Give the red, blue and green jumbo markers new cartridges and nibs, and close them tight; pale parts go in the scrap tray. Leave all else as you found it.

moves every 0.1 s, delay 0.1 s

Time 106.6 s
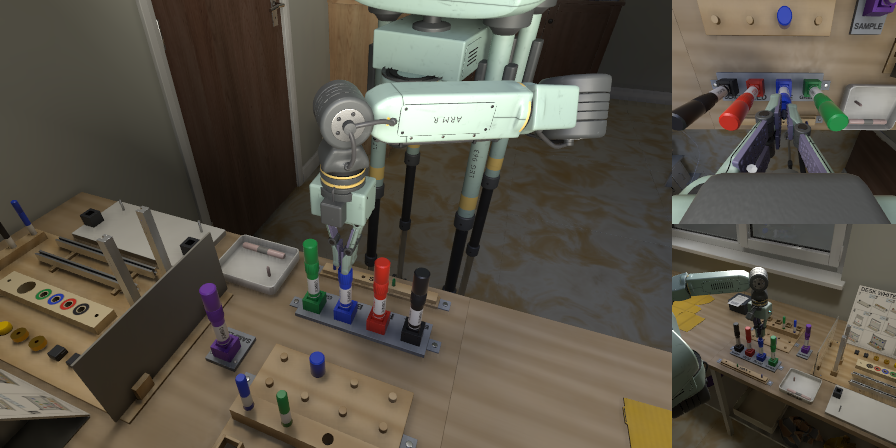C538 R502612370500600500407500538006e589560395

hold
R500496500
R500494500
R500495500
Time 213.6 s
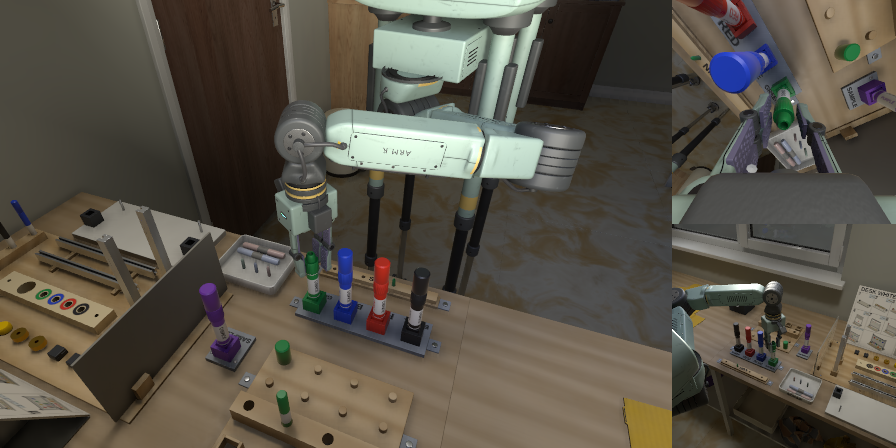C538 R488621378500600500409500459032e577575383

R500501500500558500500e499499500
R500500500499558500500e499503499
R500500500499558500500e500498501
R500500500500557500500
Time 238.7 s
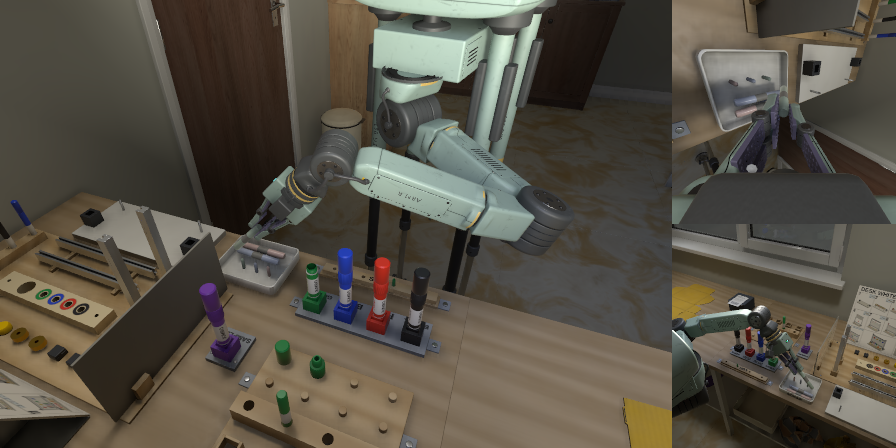C538 R461626406438574526431433528012e585608387

R500515500500500500516
R500511500
hold
hold
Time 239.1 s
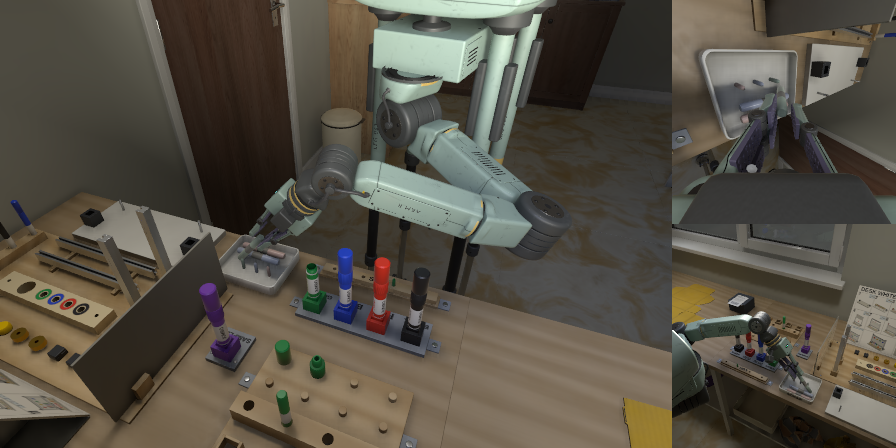C538 R461629406438574526431433528026e586611387

hold
hold
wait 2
R507493497
R513485493500500499500
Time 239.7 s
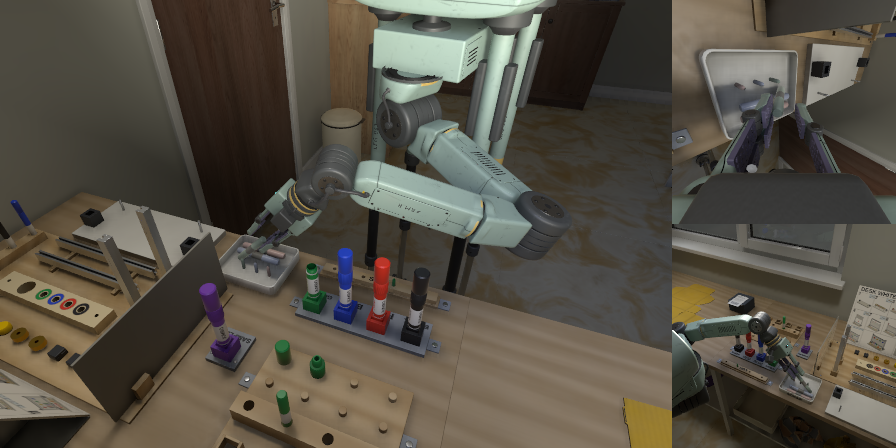C538 R463627405438574525431433528029e586610388

R518478483498500496500
R519477472497500492500
R516480462496500490500
R512484454496501489500
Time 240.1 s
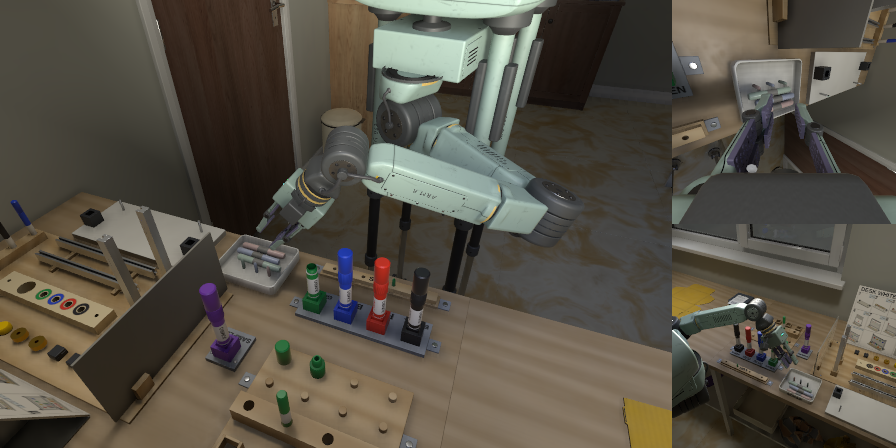C538 R471618392447582522424443531029e588600387

R509489451496501489500
R507492449495500489500
R506494447494499488500
R505496448495499488500
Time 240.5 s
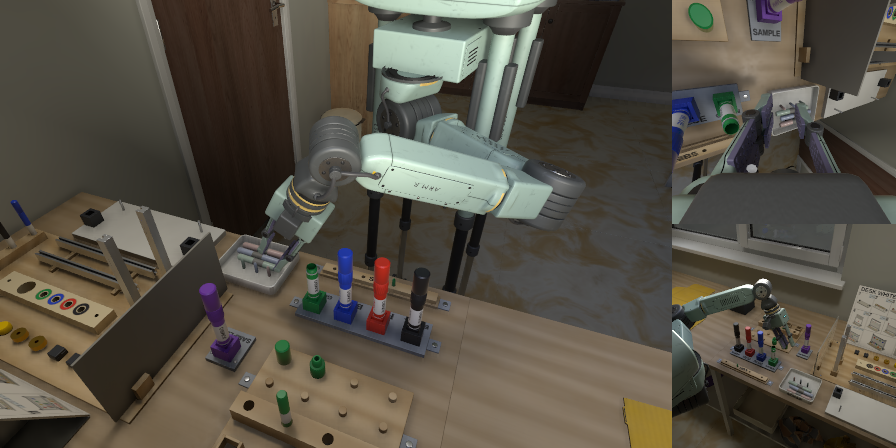C538 R473615373460590517417456534029e581589383

R505497447495500489500
R505498447495500489500
R505499446494500488500
R505500447494500488500
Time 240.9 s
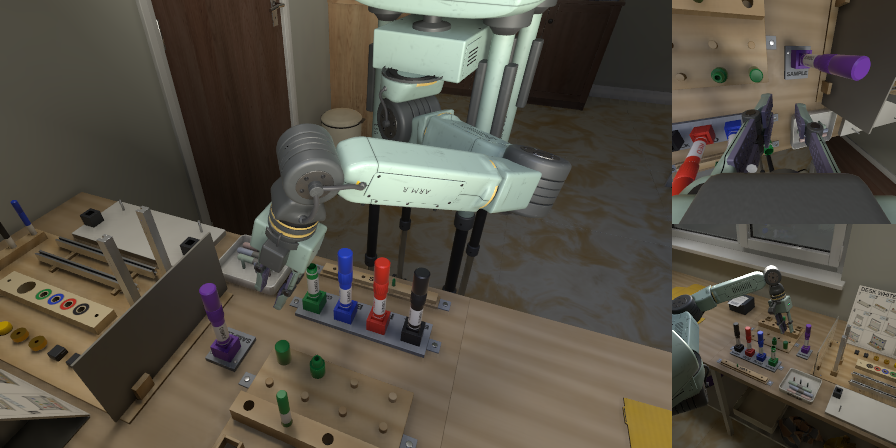C538 R476614348478597510411475537029e570581379

R506502448494500489500
R508503448494499489500
R509505448494499489500
R509507453494500489500
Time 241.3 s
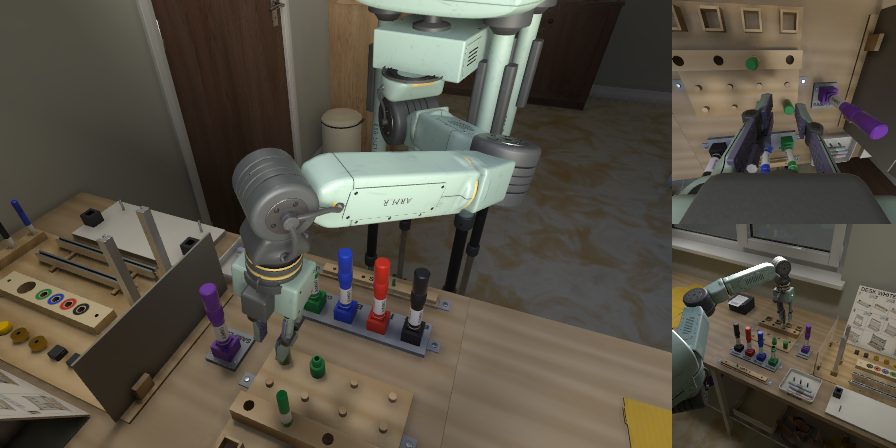C538 R479614329491599505408490538029e556575377

R507510465495500491500
R504512480497500495500
R502508491498500498500
R501504497
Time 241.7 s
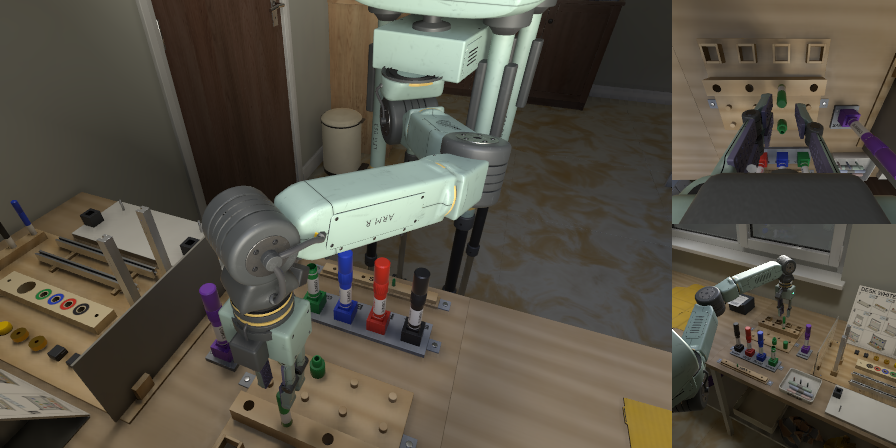C538 R481618318499600501408499539029e548575376

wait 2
R500500500
hold
R500500500
R500504500
R500508500
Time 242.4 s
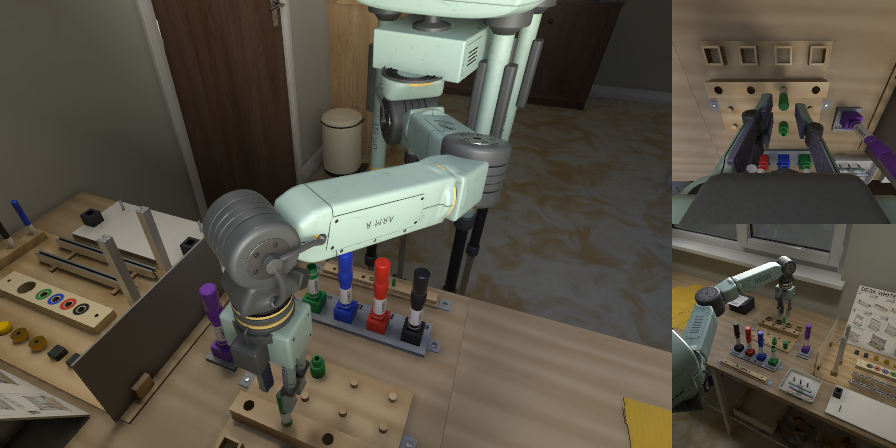C538 R481619318500600500408500539029e549575376

R500510500
R500509500499499499471
R500505499
R500502499500500500500
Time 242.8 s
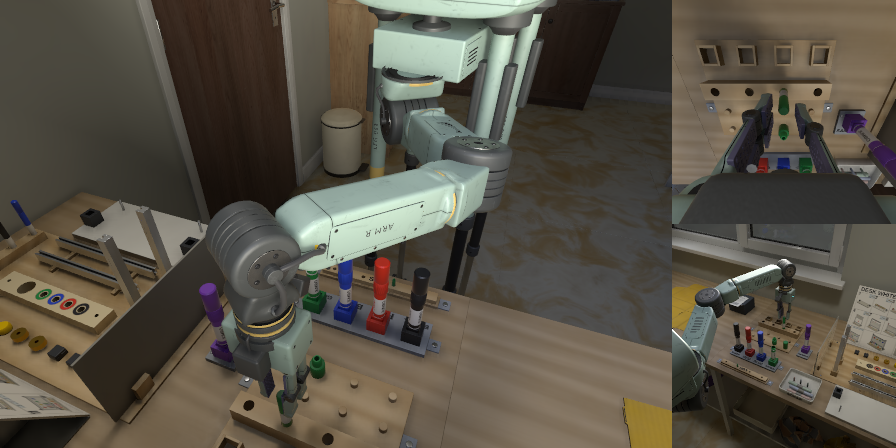C538 R481622318500600499407501538026e549576375

R500501500
hold
hold
hold
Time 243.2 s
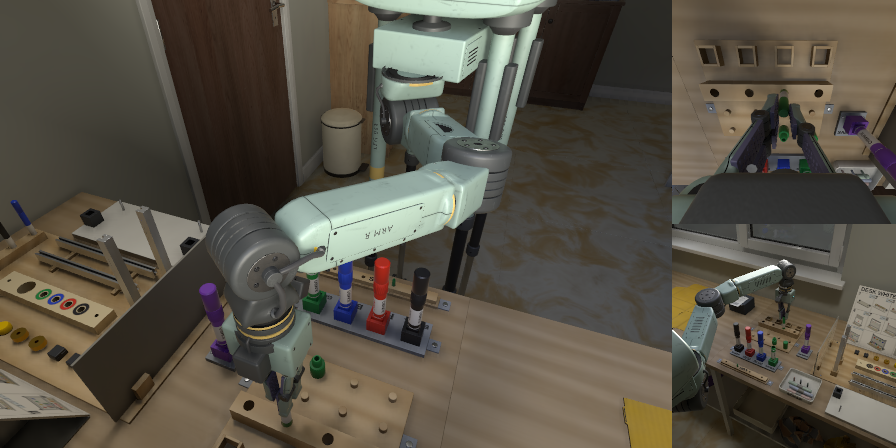C538 R481623318500600500408500538013e549576375

hold
R500489500
R500476501
R499463505
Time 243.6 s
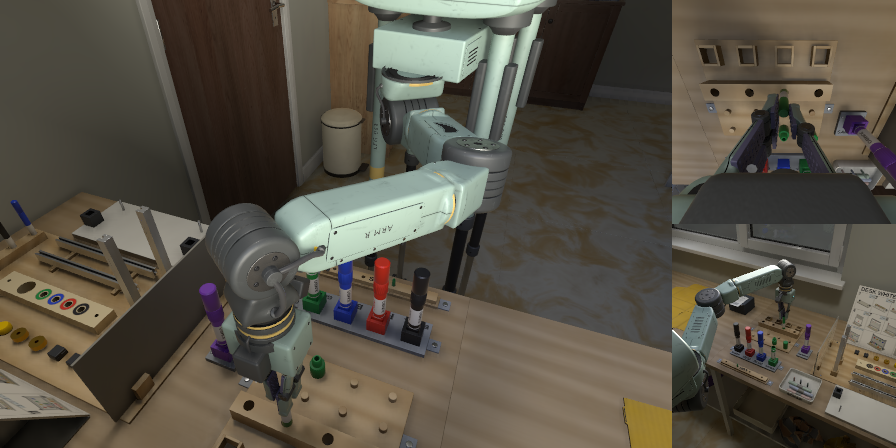C538 R481620318500600500408500538013e549574376

R499457512
R499459526
R501467539
R503474547
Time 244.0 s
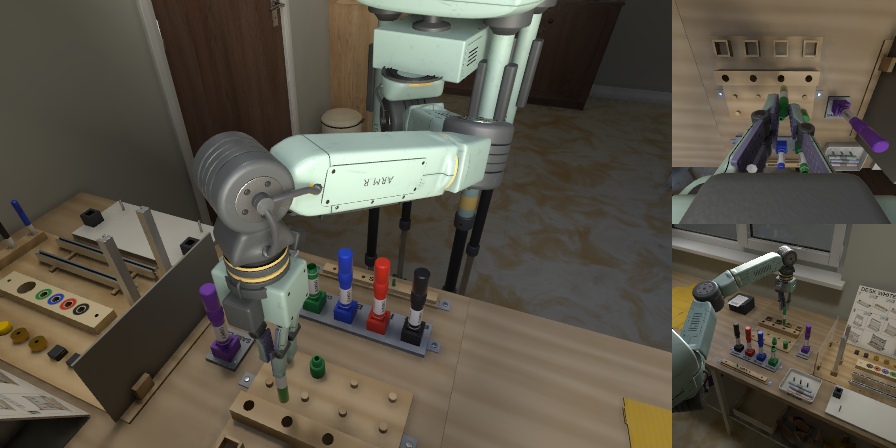C538 R481603326500600499408500538013e552566379

R505479552
R506484555
R507487554
R509490554
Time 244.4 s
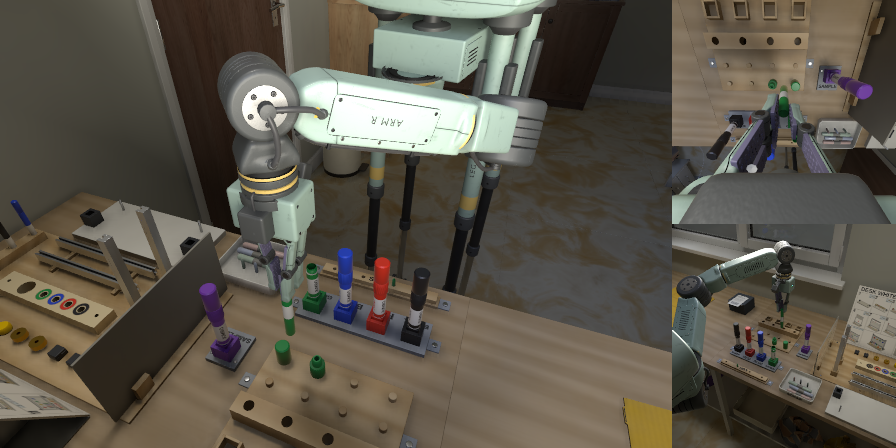C538 R483594348500600498408501538013e563561383

R510492555e523491511
R509495552e520491511
R509498547
R506505533
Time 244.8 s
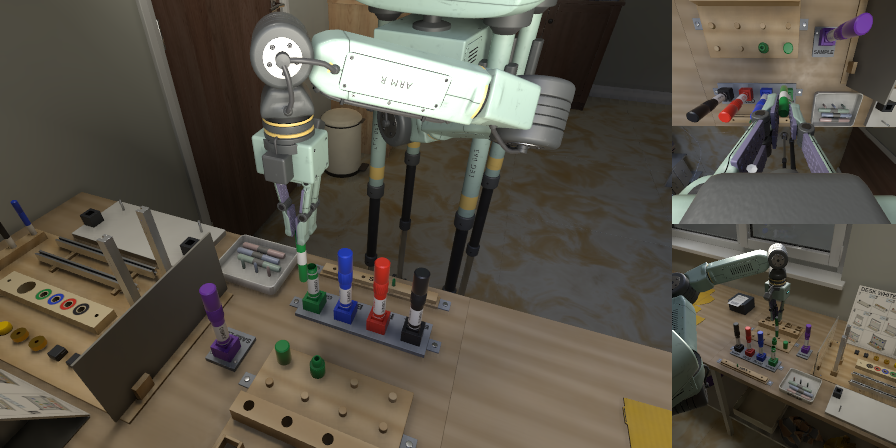C538 R487591371500600498408501538013e572557387

R503509517
R501507506
hold
hold
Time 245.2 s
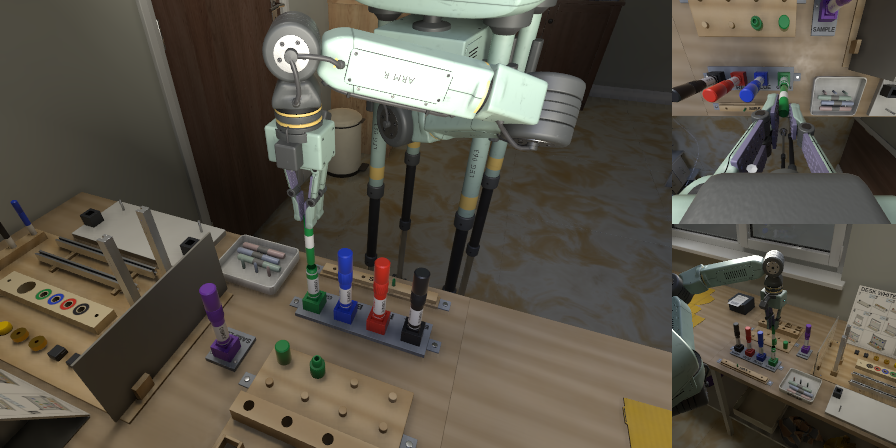C538 R488594378500600500408500538013e574558387

hold
hold
R500507500
R500514500
R500519500
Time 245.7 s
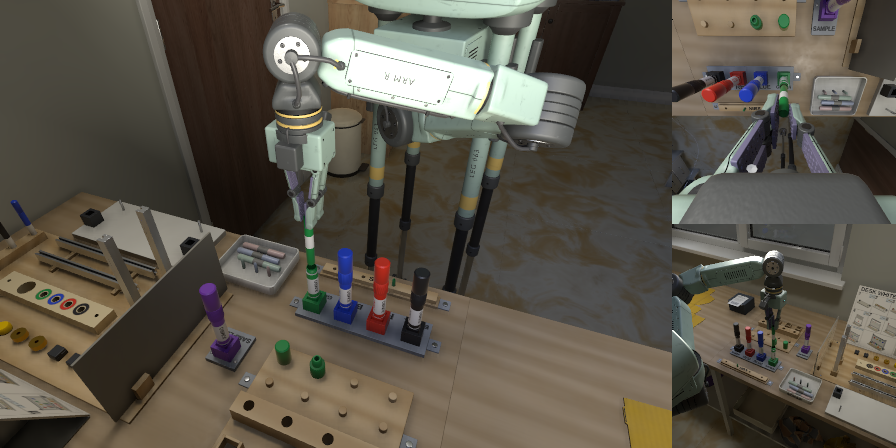C538 R488595378500600500408500538013e574560387

R500523500
R500536499
R500550499501500500500
R500549499
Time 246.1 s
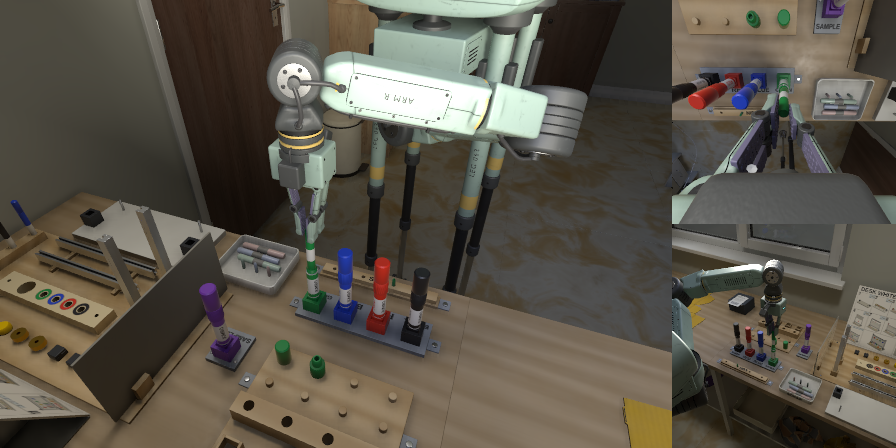C538 R488606378500600499408500538013e576566385

R500541500
R500531500
R500522499
R500514499
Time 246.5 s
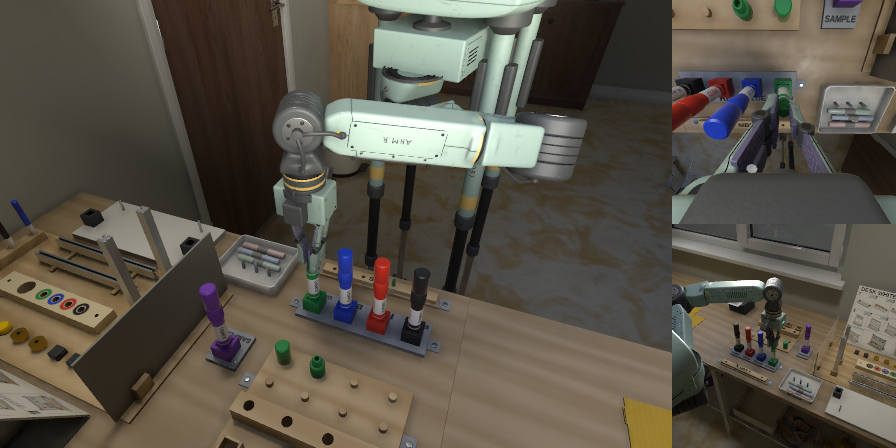C538 R488619378500600500408500538013e577571384

hold
hold
R500505499500500499514
R500501499e500496501
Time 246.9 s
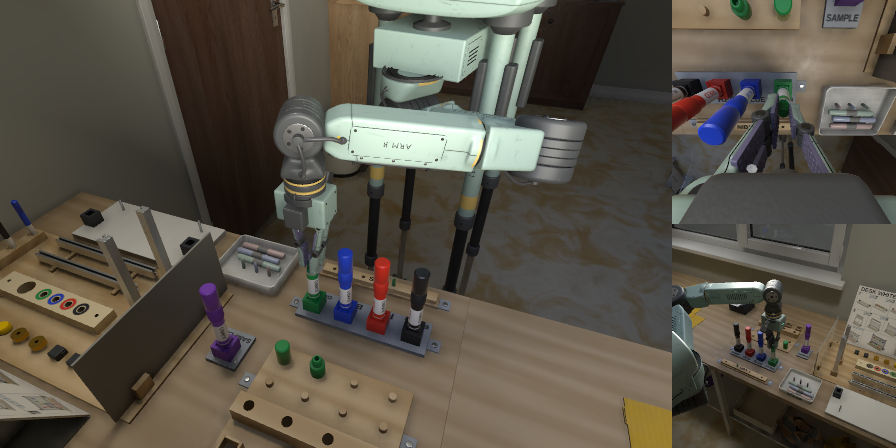C538 R488619378500600500408500538013e577571384

R500500500500500500500e502495502
Re501497501
R500499500
hold
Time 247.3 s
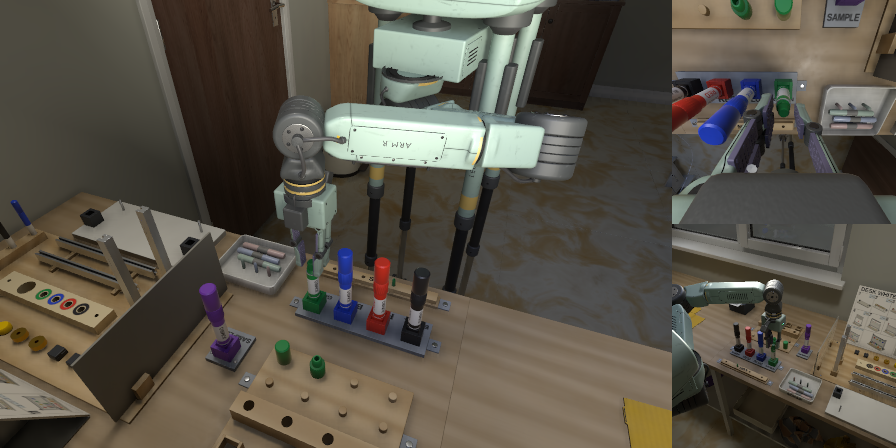C538 R488619378500600500408500538027e577570384

hold
hold
R500492500
R500486498500500500509
R499488490
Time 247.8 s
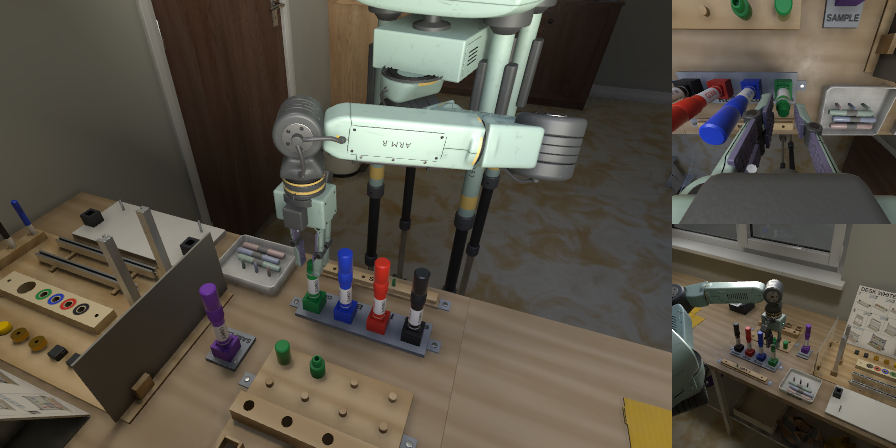C538 R488616377500600500408500538027e577569385

R498495479
R497504465
R497511456
R499517453
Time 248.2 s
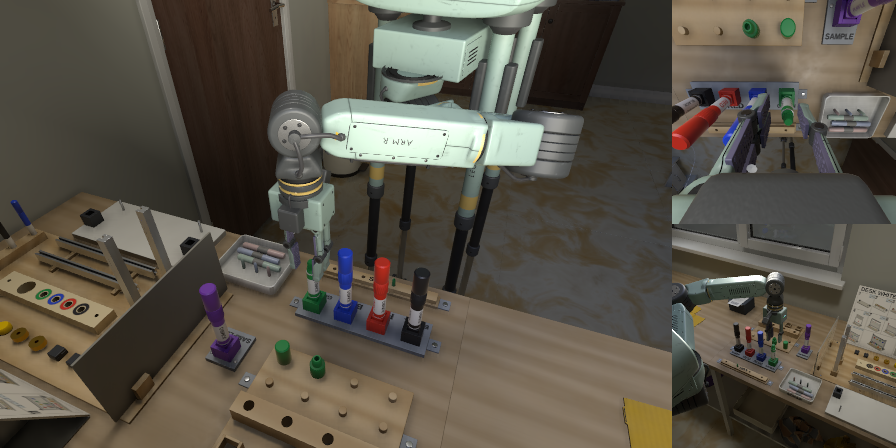C538 R487617364500600501408500538036e574571383

R502522453
R506527457
R510531462
R509530476
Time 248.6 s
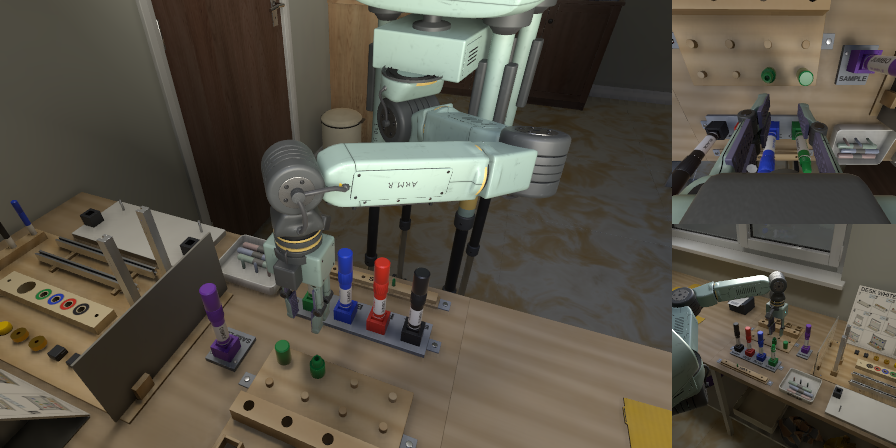C538 R489628345500600501408500538036e571577380

R507525489
R504515496
hold
hold
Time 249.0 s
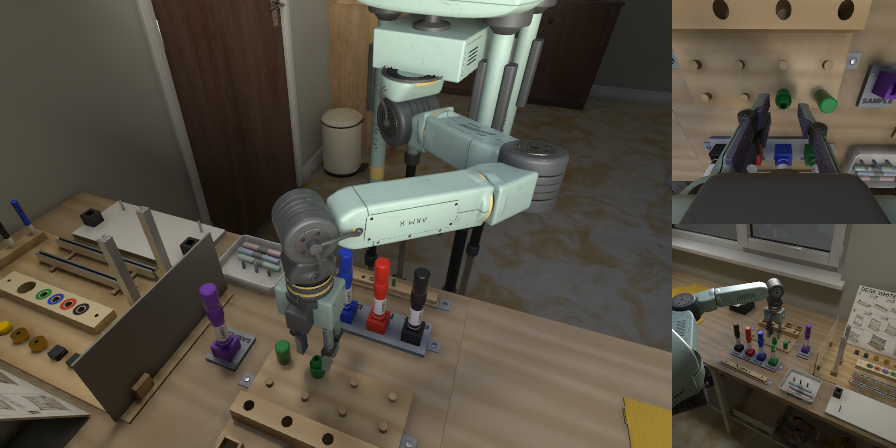C538 R491635342500600500408500538036e573581380

hold
R500510501
R500521501
R500526500
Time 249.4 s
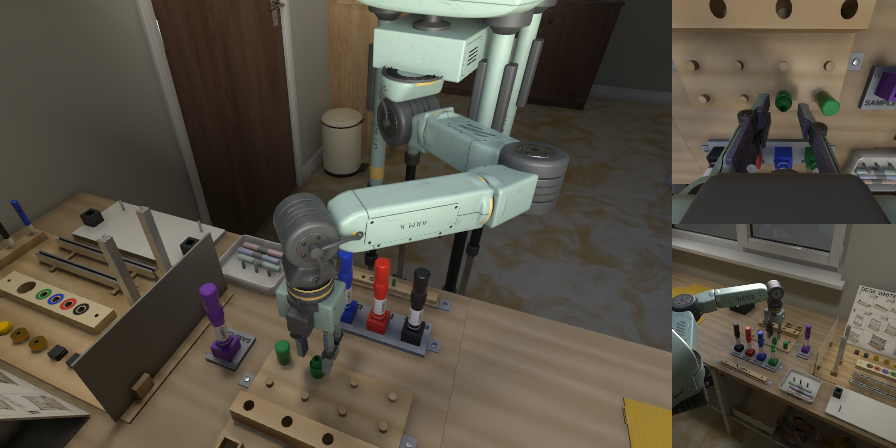C538 R491639343500600500408500538036e573583380

R500522500500500500464
R500514500
R500506500
hold
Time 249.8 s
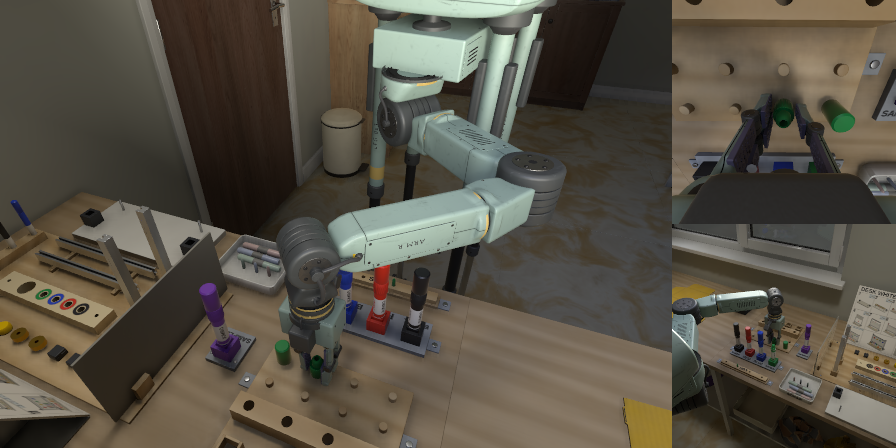C538 R491646343500600500408500538024e573586380

hold
hold
hold
R500490500
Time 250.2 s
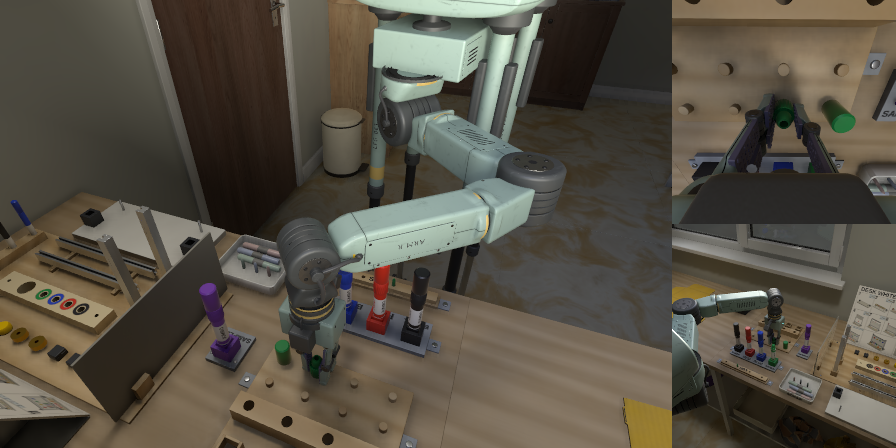C538 R491645343500600500408500538023e573586380

R500478500
R499465501
R498460502500497500500
R497466502500483500500
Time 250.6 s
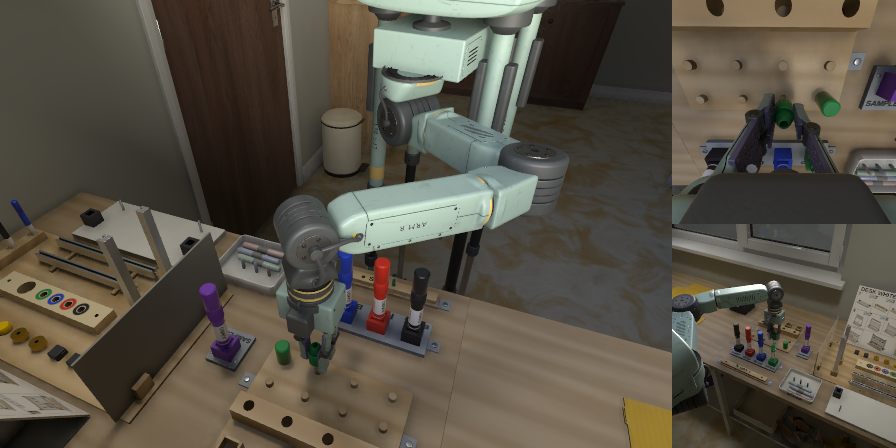C538 R490631343500600500406500534023e573580380

R497474502500466500500
R497479504500454500500
R497481505500449500500
R497482507501446500500
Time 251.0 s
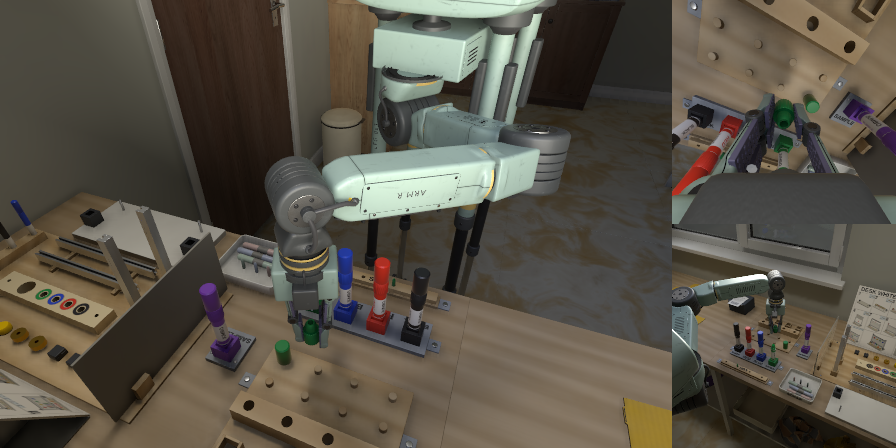C538 R489622345500600500406500466023e571572382

R497483508501446500500
R497483510500444500500
R497484512500444500500
R497486514500444500500
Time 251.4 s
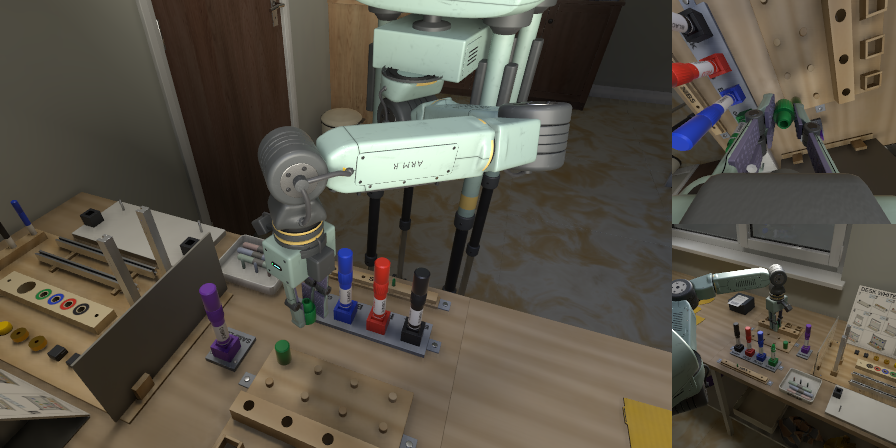C538 R488615350500600500460500408023e571563384

R497487516500444500500e502490505
R498488517500445500500e503496503
R499490517501445501500e504499502
R499492518501445500500e503496503
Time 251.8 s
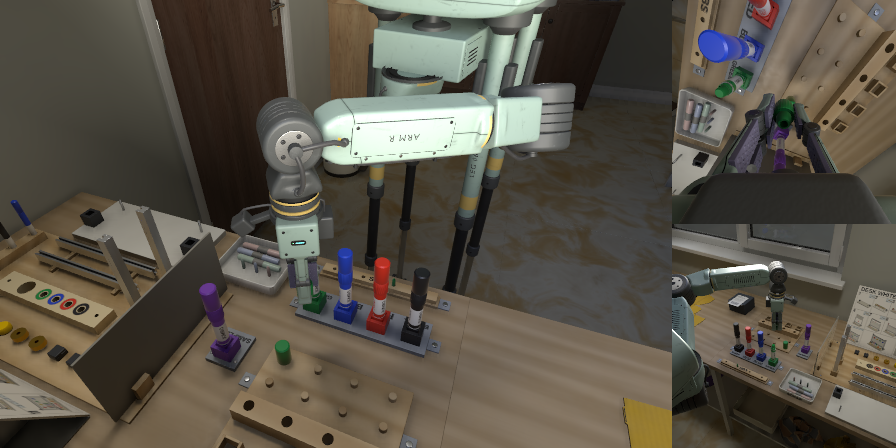C538 R487610357499600500539500408023e572559386

R500493519501445500500e504498503
R500494519500445500500e505495504
R501496520500444500500e505498503
R501497520501445500500e504502501
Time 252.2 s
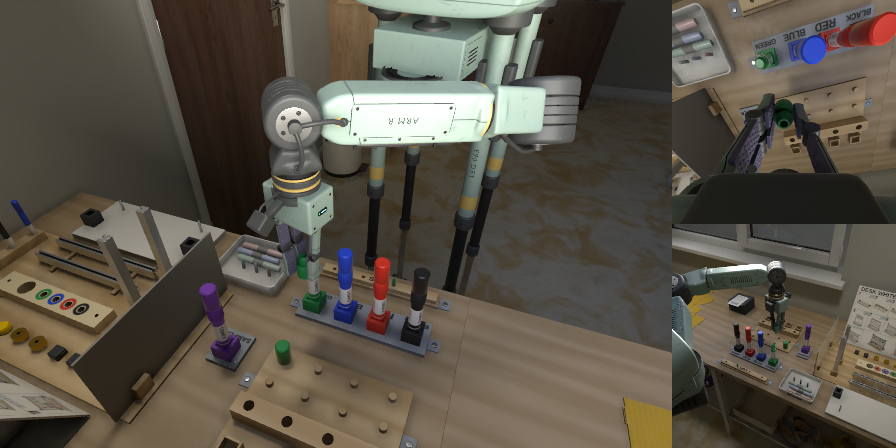C538 R487608364500600499590500456023e574558388

R501499520501445500500e505501502
R501501519501445500500e504502501
R502503520500445500500e505498503
R502507518501445500500e505502501
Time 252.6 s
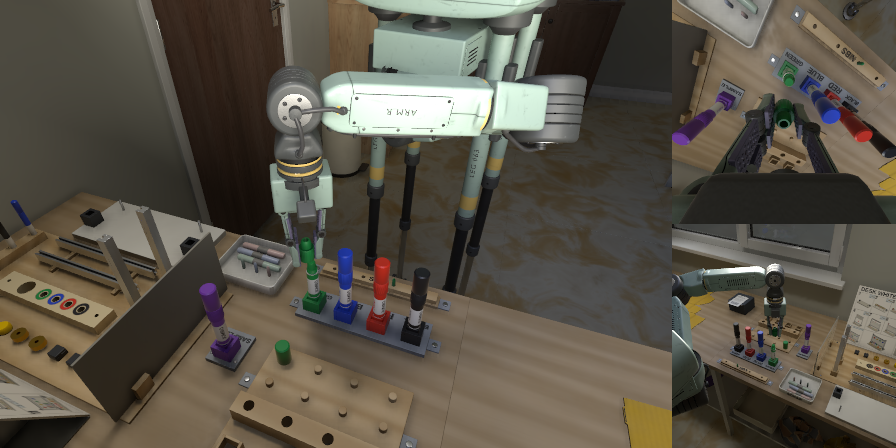C538 R488608373500600499594500535023e576558389

R502511516501446500500e505499503
R501515510501452500500e503505500
R501515505500462500500e502509497
R500510501500478500500e501508497
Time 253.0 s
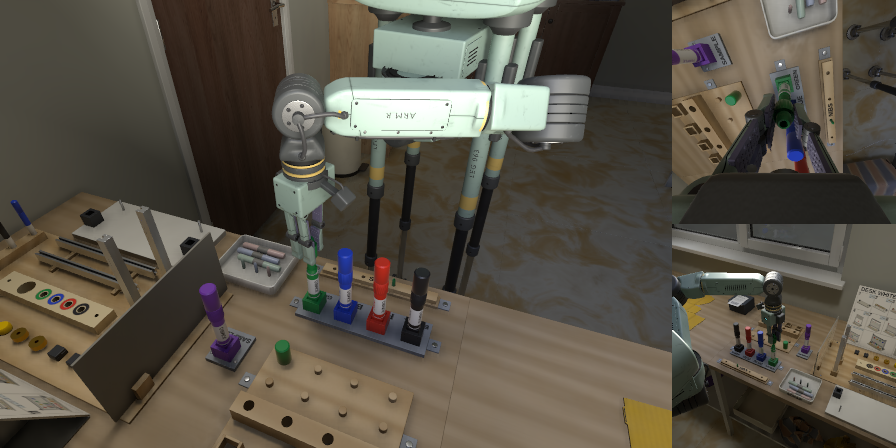C538 R488613378500600500550500587023e578560388

R500504500500491500500
hold
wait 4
R500501500
R501503500
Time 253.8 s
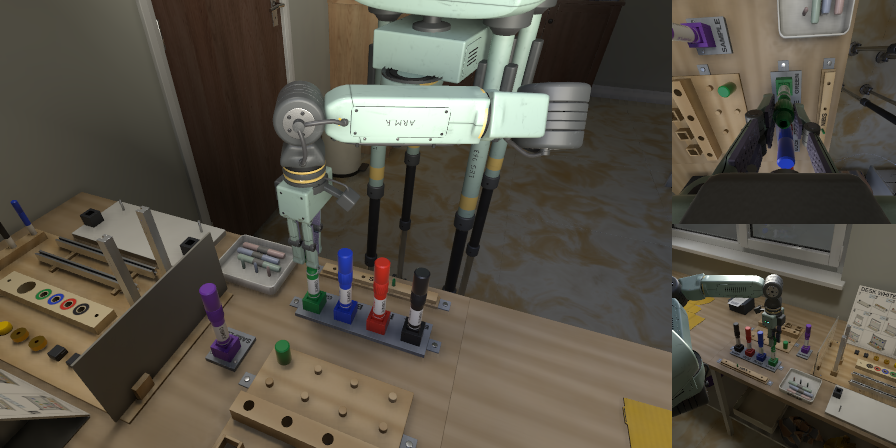C538 R488615377500600500543500590023e578561388

R501507500
R501511500
R500512500
R500511500500504500500
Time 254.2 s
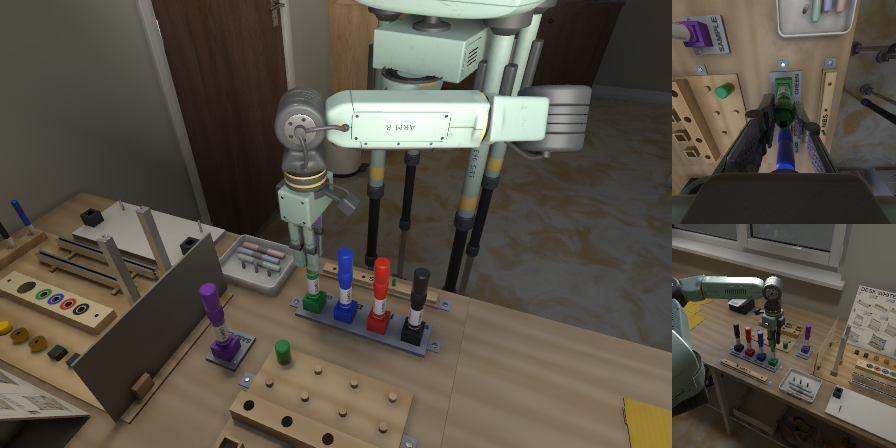C538 R489618377500600500543500590023e578562388

R499507500500525500500
R499503499500547500500
R500502499500558500500
R500502499500560500500e500524492
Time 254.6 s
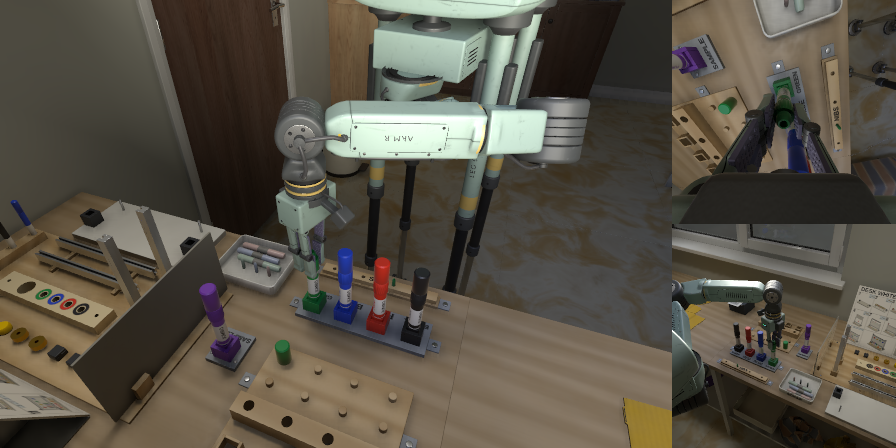C538 R488620377500600500578500563023e578568386

R500502500500561500500
R500502501500559500500e501507498
R499502501500560500500
R498502501500561500500e498505498
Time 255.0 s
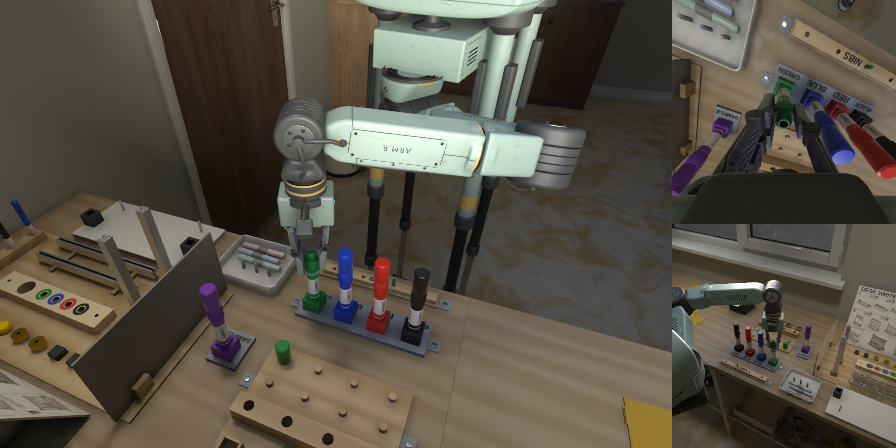C538 R488620377500600500598500479023e577573384

R498502500501560500500e499498500
R499502500501561500500
R500502500500560501500e501503500
R501502500500561501500e503502501
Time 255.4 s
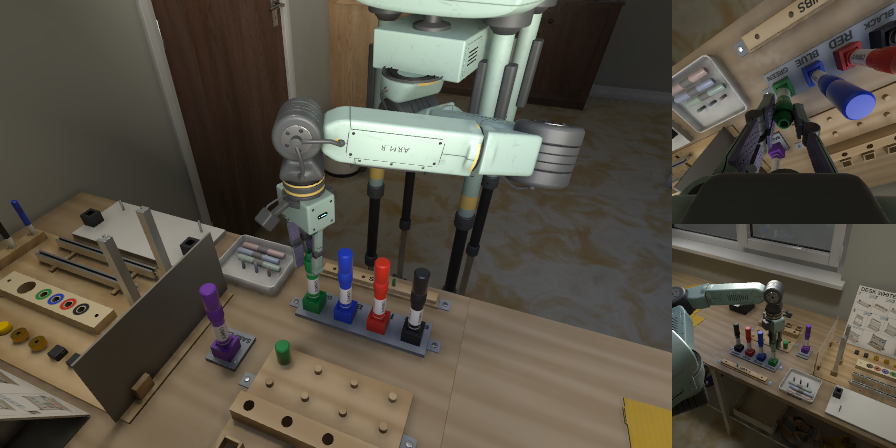C538 R488620377500600500546500411023e577574383

R501502501500561500500e502500501
R500502502500560500500e501498501
R500502502500560500500
R499502501500560500500e499499500
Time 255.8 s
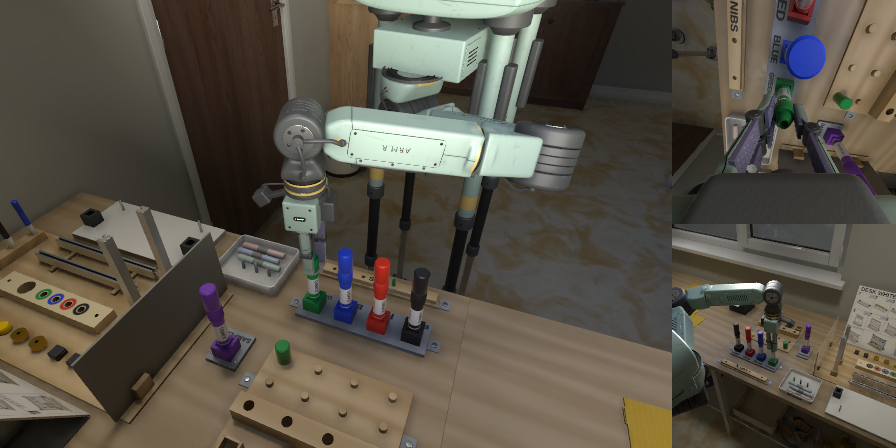C538 R488620378500600499461499408023e577574383

R500502501501561500500
R500502500501561500500e502498501
R501502500500561500500e501498501
R501502500500561500500
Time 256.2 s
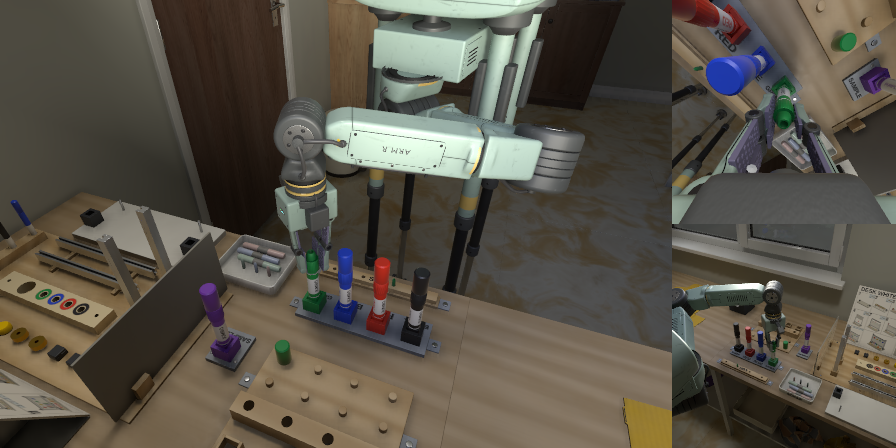C538 R488620378500600500404500472023e577573384

R500502500500561500500e501501500
R500502500500560500500
R500502500500560500500e501501500
R500502500500558500510e501497501
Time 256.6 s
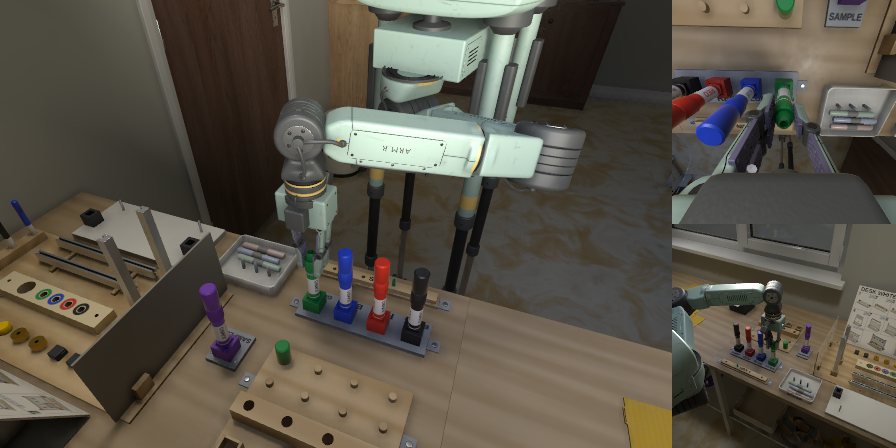C538 R488620378500600500417500556023e577575383

R500502500500539500509
R500501500500514501500
R500499499500481501500
R500499499500454500500
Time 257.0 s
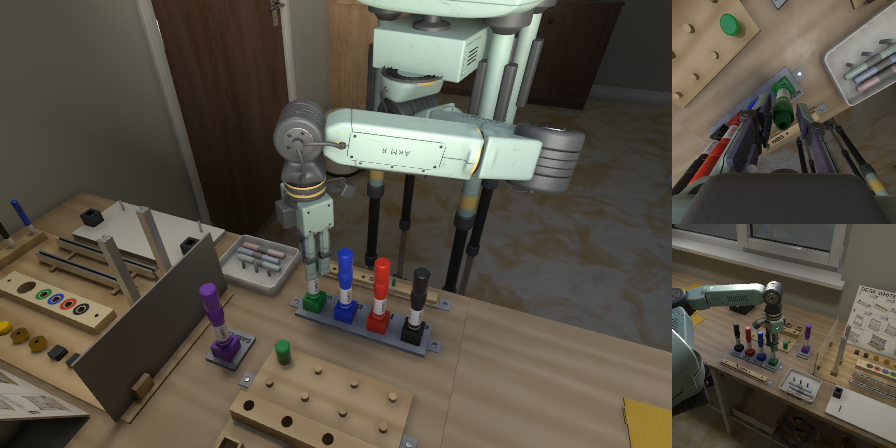C538 R488621378500600500441500580032e578574384

R499500500500442499500e501477507
R499500500500440500500
R500500500500440500500
R500499500500440500500
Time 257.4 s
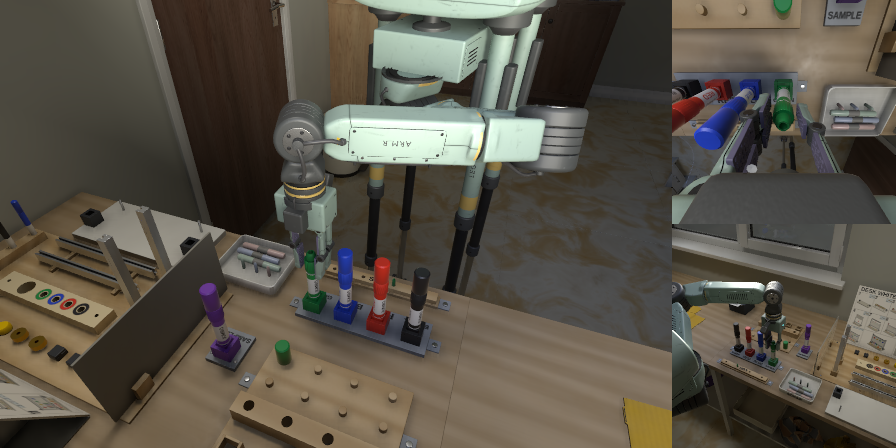C538 R488621378500600500400500506032e578564387

R500500500500441500500e501494502
R500500500500440500500e501500500
R500501500500440500500e501503499
R500500500500440500500e501501500
